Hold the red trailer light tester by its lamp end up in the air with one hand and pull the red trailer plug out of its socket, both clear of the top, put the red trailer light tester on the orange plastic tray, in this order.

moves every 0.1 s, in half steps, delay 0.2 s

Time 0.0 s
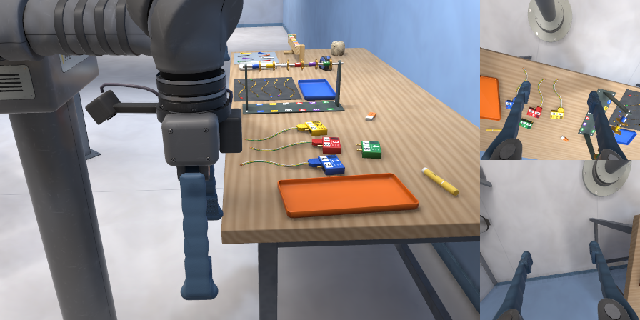C525 R484576349500600500501500600124e475525431 L482565562500600500492500600124e442511634

hold
Re500514498
Re499534494
Re496548487
Re494554485
R503502504498496500460 L502502500499494504460
R508504517492490499460 L504504502497482510460
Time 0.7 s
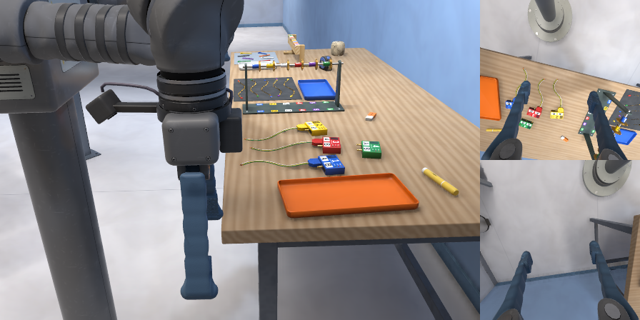C525 R484576349500600500501500600124e475530430 L482565562500600500492500600124e442511634

R518506535484482496460 L507508505494470515460
R526506552476472497460 L509510505493462521460
R536508569466460496460 L511510505493456523460
R549510593455448492460e466614641 L515512508493454525460
R559512610447438489460e437648645 L517514508493454523468
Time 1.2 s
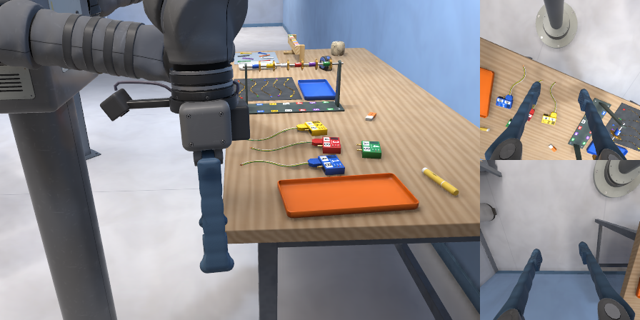C525 R487577354502600491490509599082e475540438 L484566563492600496476501597084e443513634

R564510619445434489460e403682615 L517514508493454523500
R565510621445432489474e375696563 L517514506493454523500
R565508625445432491500e352700503 L517514506493454525500
R564510629444430493500e345678464 L517514506493454525500
R562514633444430495500e353642453 L519514506493454523500
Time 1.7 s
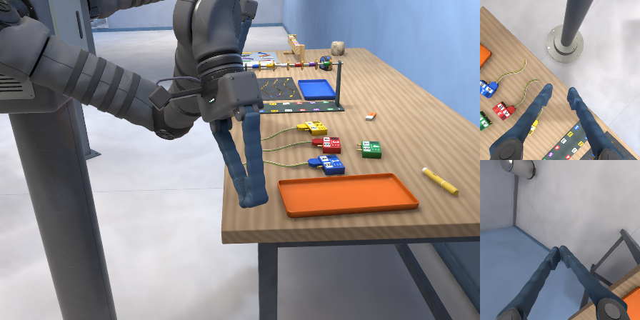C525 R500578380525585454448552568000e459574464 L488569564474595483439498580034e445517633

R560516635444430497500 L519514506491454523500
R559514637444430495500 L519516506491454523500
R559514637444430495500 L519516506493454523500
R560512635444430493500 L520514505493454523500
R560512635445428491500 L520514505493454523500
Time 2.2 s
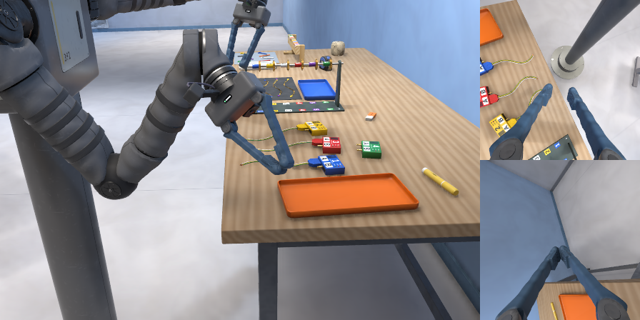C525 R514580411556559442430571505000e427605457 L492572566466587466416488553034e445523633

R558512632447426491500 L519514506493454523500
R556512632449424491500 L521514507493454525500
R556512630449424489500e478500386 L522514505493452525500
R556510628449424489500 L522516503491452523500
R556508628451424492500 L522514503491454523500
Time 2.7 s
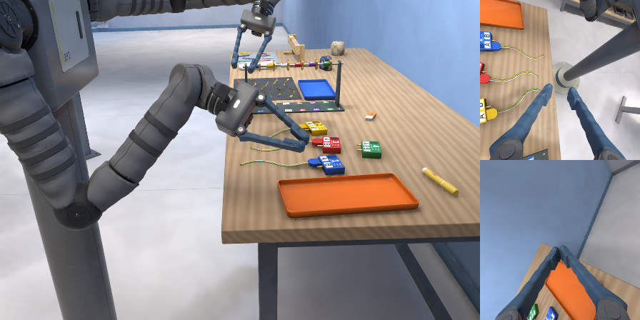C525 R526583442587534463450562440000e411613441 L497575567465578448406472521034e443529634

R558506628451422492500 L522514505491454523500
R558506630451422492500 L522516505493454525500
R553506620453428492500 L522514505493456523500
R546506601459438493500 L518512502494462519500
R540506582465448493500 L516510502494468515500
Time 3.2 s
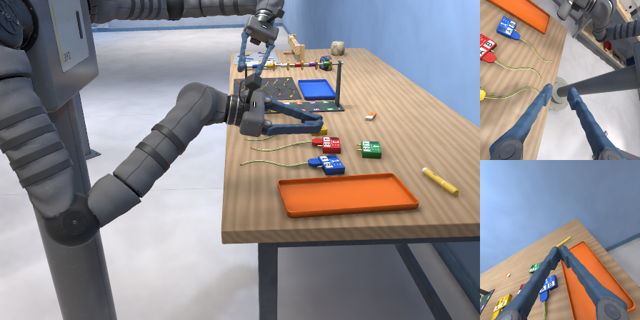C525 R538584469598522503495536407000e417607419 L501578568472569433410456492034e440536636

R535502573469454494500e591404419 L514510502496472514500
R530502564472460494500e616354396 L514508502497476512500
R528506546474466495500e626314395 L510508499497480510500
R526512532478470497500e615304422 L508506499497480510500
R529512524478472499500e598314456 L508506501497482510500
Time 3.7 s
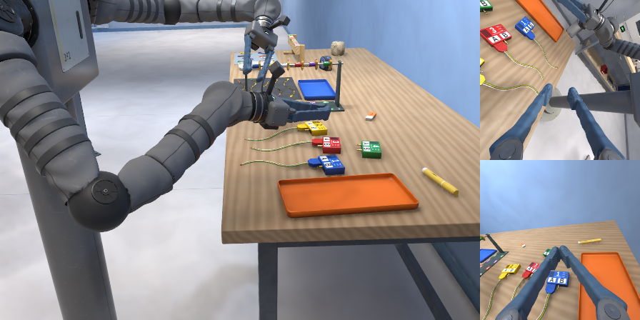C525 R545585492591522537535509407000e437590404 L505581569481563425422444473034e436539638

R531510526478472499500e586328487 L510508501497480510500
R534512537472466498500e583326517 L512508502497478512500
R534516549468460498500e579330546 L512510500494474513500
R535520555464456499500e570346569 L514510500494472513500
R534530569456450500500e566364603 L516512498494466517500
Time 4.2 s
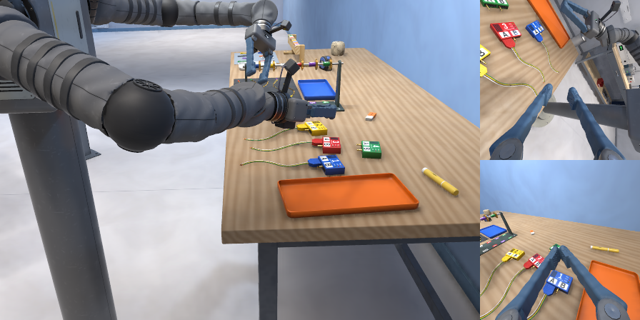C525 R551588504579528555559489420000e459551396 L507583569489560420433436462034e434541640

R534542585447442503500e561384637 L520516499493460521500
R528556600437440504500 L523518497493454523500
R521568603431440505500e539452688 L521518495493452523500
R515578603425448503500e523494698 L517516490493452523500
R514588597422456496500e502538704 L515514490491454523500
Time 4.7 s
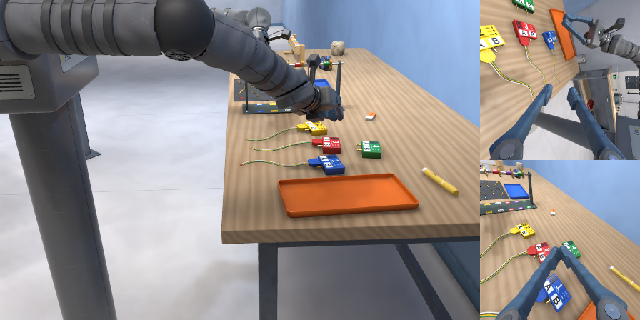C525 R558596520555548568583468455000e474524421 L511586568502555417454426450034e429544642

R508580580431468489500e487554680 L513512490491456523500
R503566557443478487500e478554642 L509508493493460521500
R499548536459486487500 L505504493496472514500
R497536526473490489500
R496524518483492492500
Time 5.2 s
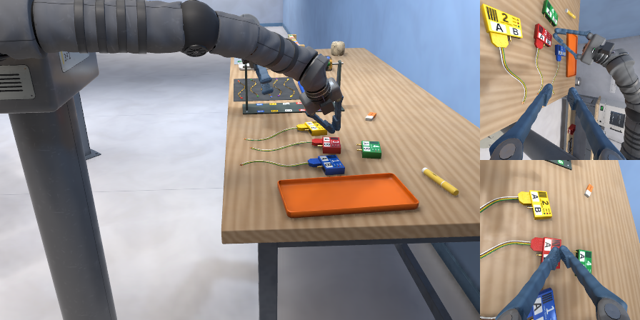C525 R560615541538580546588454508000e474531461 L515589566523553418491417444034e421545645

R497516512489494495500
hold
hold
hold
hold
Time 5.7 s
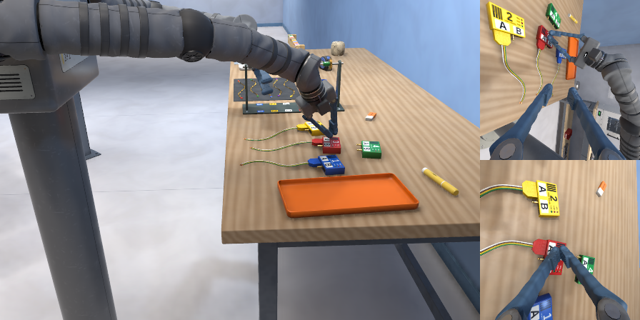C525 R560619544540583539585451519000e471536472 L515589565525553419494417444034e420544646

R500506502
R500518502
R498528504
R500526502
R500520502
hold
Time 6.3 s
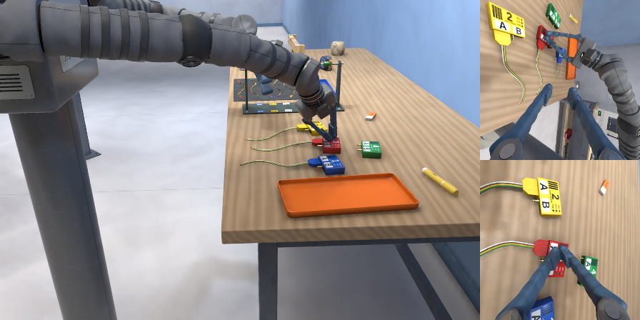C525 R559622544540583539585451518000e470538473 L515589565525553419493417444034e420544646

R494512501
R486508502
R473508503
R459506505
R451506506
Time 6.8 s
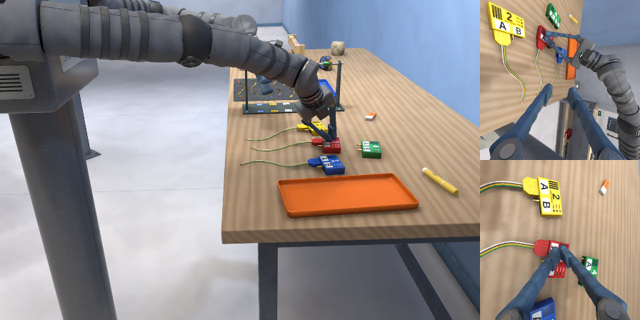C525 R559622545540583539585450518000e470538473 L515589565525553419493417444034e420544646

R443506507
R438506508
R439506506
R441506507
R445506505
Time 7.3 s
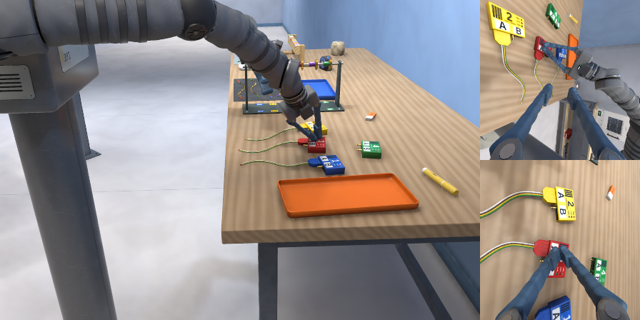C525 R549622546541583539585450518000e472525470 L515589565525553419493417444034e420544646

R457506505
R473506503
hold
hold
hold
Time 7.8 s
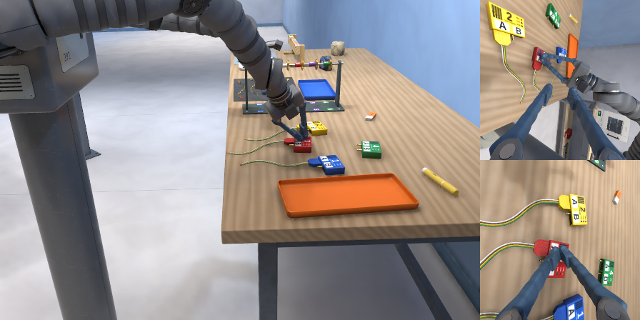C525 R539622547540583539585450518000e470515473 L515589565525553419493417444034e420544646

hold
R496494498499506510500
R495486493499512520500e515522460
R494476485500520530500e519528448
R495472473500522534540e517528448
R495476461499522536540e512522455
